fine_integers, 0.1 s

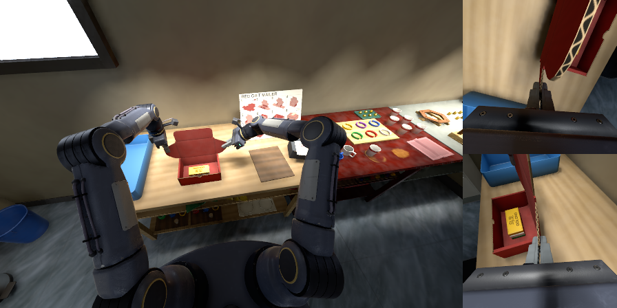R 631 -62 147, 17 74 -65, 98 -21 1, 2. L 628 229 164, 2 -5 -100, -98 -22 -1, 2. Base. Head -9 49. Camera 51 -12 741, 65 -10 -75, -15 -99 0
63101,-6211,14745,-19120,-15472,-8908,230,62787,22924,16351,24311,-19453,732,232,0,0,0,-1506,8495

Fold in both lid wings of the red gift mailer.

61502,-5386,14768,-22146,-12386,-10277,20,61351,22220,16379,27324,-15093,781,22,8,-2,3,-1503,8496
